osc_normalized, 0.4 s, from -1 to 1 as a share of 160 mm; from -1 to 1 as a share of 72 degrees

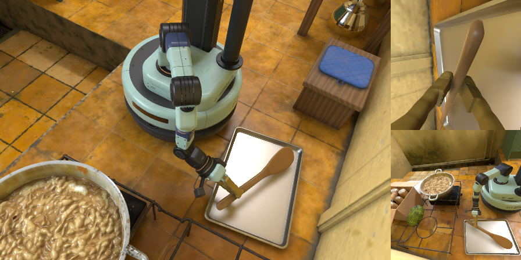R 251 356 64, -6 85 -53, -21 -53 -82, 11. Camera 659 366 924, -52 -23 -82, -50 86 8

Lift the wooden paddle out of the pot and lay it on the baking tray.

[-0.012, 0.005, -0.143, -0.006, -0.010, 0.007, 1.00]
